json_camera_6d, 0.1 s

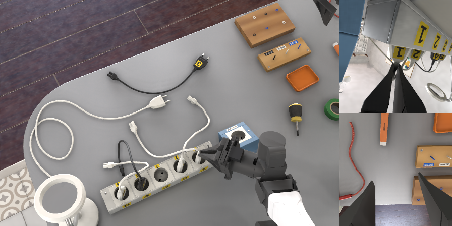R 487 -284 1200, -6 42 91, -80 53 -30, 75. L 86 107 1053, -89 -26 37, -39 86 -33, 7. Camera 1082, 3 -41 -91
{"right": {"position": [0.487, -0.284, 1.200], "rotation": [0.600, 0.740, -0.304, -0.798, 0.525, -0.296], "gripper": 0.075}, "left": {"position": [0.086, 0.107, 1.053], "rotation": [0.234, 0.443, 0.866, -0.388, 0.859, -0.334], "gripper": 0.007}}

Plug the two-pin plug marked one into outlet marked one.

{"right": {"position": [0.487, -0.284, 1.200], "rotation": [0.600, 0.740, -0.304, -0.797, 0.526, -0.296], "gripper": 0.075}, "left": {"position": [0.086, 0.107, 1.053], "rotation": [0.234, 0.443, 0.866, -0.388, 0.859, -0.334], "gripper": 0.000}}
